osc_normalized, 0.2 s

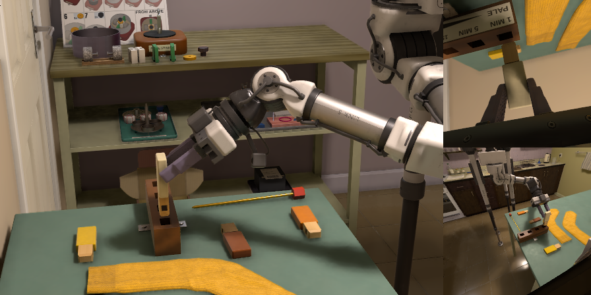R 724 176 992, 82 1 -58, 0 100 1, 34. Base. Camera 808 1263 1445, -15 -92 -36, -99 17 -2

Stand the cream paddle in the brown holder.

[-0.009, -0.003, 0.001, -0.008, -0.010, 0.002, 0.57, 0.000, 0.000, 0.000]
